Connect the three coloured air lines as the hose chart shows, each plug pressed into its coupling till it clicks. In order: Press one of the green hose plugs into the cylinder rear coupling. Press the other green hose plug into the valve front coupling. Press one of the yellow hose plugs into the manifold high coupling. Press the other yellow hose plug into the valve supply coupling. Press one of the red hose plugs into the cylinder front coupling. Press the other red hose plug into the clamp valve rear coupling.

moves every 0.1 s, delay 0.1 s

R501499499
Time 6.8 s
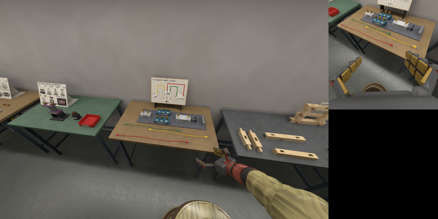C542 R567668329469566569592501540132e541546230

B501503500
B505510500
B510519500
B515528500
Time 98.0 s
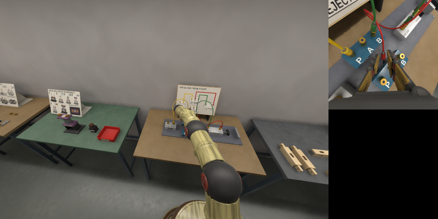C542 R572717430554584508552475418025e542610328

R509511499
R509511499500501499500
R508510499
R508509500
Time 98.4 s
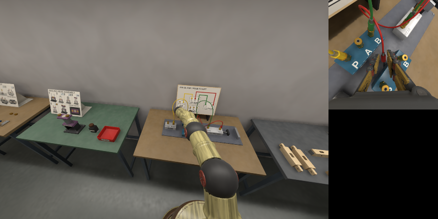C542 R575723430556583506548474416025e542616331

R506506500
R504503499
R503500499
R502499499
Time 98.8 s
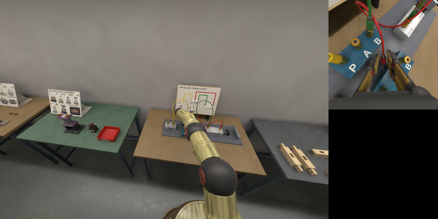C542 R578726430556583507548474416025e543619332

R501499499
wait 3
R501498498500500500475
hold
hold
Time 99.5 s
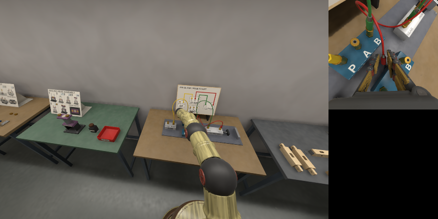C542 R578726430556582507548474416025e543619332

R501498499
Re501500507
hold
hold
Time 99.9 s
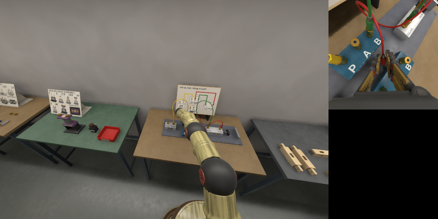C542 R578726430556582507548474416016e543618333

hold
hold
hold
hold
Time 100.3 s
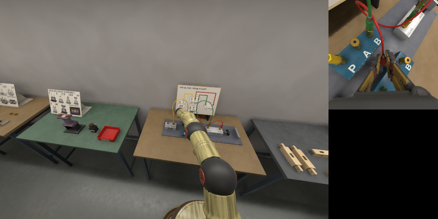C542 R578726430556582507548474416015e543618333

hold
R501485500
R501471502501500500500
R499461502503500496500
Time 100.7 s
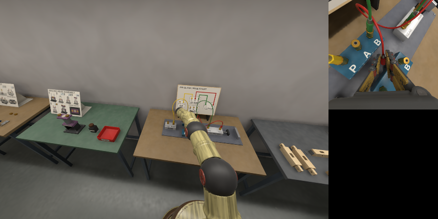C542 R578722431556582507548474416015e543617332

R498463500504499491500
R497471499507498488500
R497479499509498486500
R497484499510496485500
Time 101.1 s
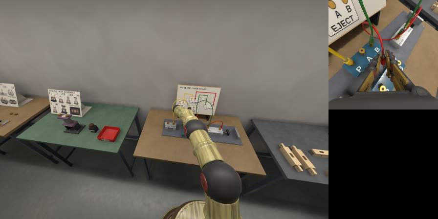C542 R576708432568571516546475415015e538609327

R497485500511495486500
R497485499512493488500
R497484498512492489500
R496484498512491490500
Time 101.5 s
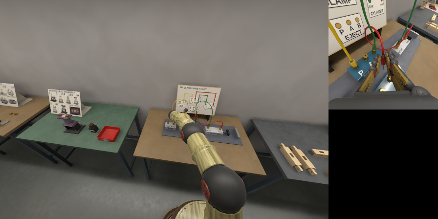C542 R575702432578552534550480416015e535607320

R496484499511490491500
R496485499511488492500
R496484499511487493500
R495485498510486495500
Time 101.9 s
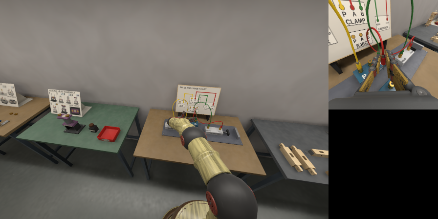C542 R573695432576535555562486423015e535605312

R495484498509485497500
R495484499508484499500
R496485499507483500500
R496486499505483501500
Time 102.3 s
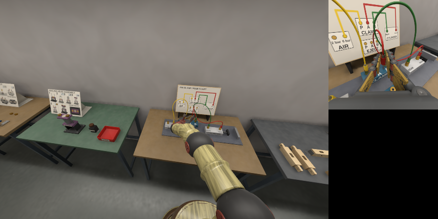C542 R570689433561525575579493439015e539602302

R496486498504484502500
R497488498503487502500
R498492498502490502500
R499494499501494501500
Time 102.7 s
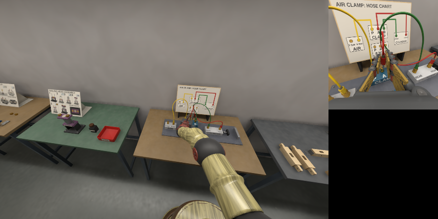C542 R568685433544523587590497455015e543599295

R500496500500497500500
Re500488513
R501497499500499500500
hold
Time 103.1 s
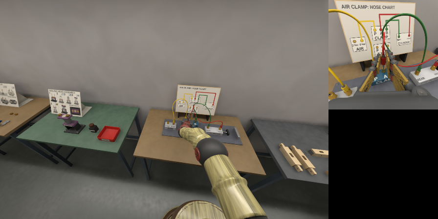C542 R567684433541523588591497458015e544597295

hold
hold
hold
hold
R505506509
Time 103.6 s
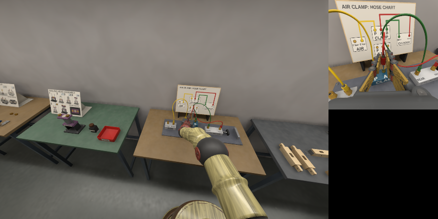C542 R568684433541523588591497459015e544597295

R510514520501500500500
R514522528
R514523529
R511522523
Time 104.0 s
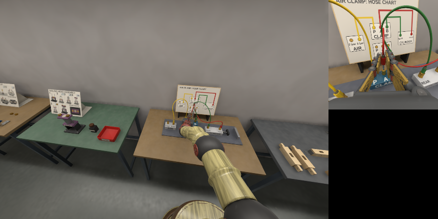C542 R572691443541522588591497458015e546606305

R509518516
R506511510
R504507506
R503503503
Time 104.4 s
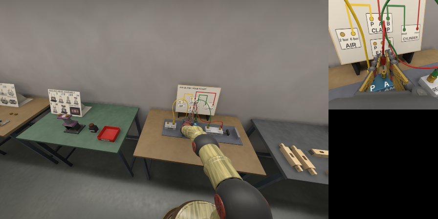C542 R575699449541522588591497458015e547613310

R502502501
hold
hold
R501498499
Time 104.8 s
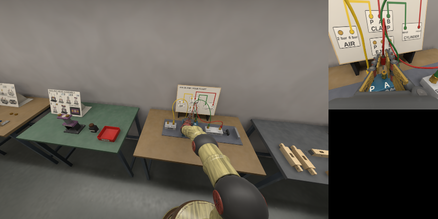C542 R575700451541522589591497459015e547614311

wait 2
R502501498
R502505498
R502507498
R502507498
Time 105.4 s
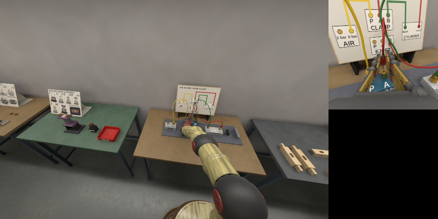C542 R576702451541522588591497459015e548615311

R502506498
R501505498
R501506499
R501508499
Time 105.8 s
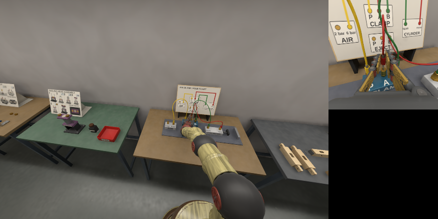C542 R576706450541522589591497459015e548618312

R501507499
R501508498
R501512499
R501515499498500501500
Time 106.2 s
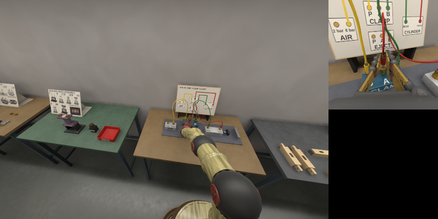C542 R576707451541521589591497458015e548620314

R501513498
R500516498
R500518498497499501500
R501518497
